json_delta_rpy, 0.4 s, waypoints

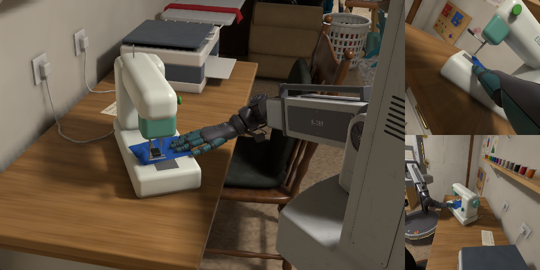R 607 40 23, 12 32 -94, 32 88 34, 27, tips 56 103 75, 27 141 91, 3 151 96, -17 142 92, -40 121 81. Camera -368 718 738, 73 -50 -47, -55 -83 3

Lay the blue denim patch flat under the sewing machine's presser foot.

{"arm": {"position": {"x": -60.9, "y": 20.8, "z": -2.2}, "rotation": {"roll": -0.9, "pitch": 0.4, "yaw": -3.5}, "grip": 0.13, "thumb": {"thumb_x": -0.2, "thumb_y": 0.1, "thumb_z": 0.0}, "index": {"index_x": 0.0, "index_y": -1.0, "index_z": 0.4}, "middle": {"middle_x": 4.4, "middle_y": -11.4, "middle_z": 11.3}, "ring": {"ring_x": 0.0, "ring_y": -0.6, "ring_z": -0.3}, "little": {"little_x": 0.1, "little_y": -0.4, "little_z": -0.5}}}
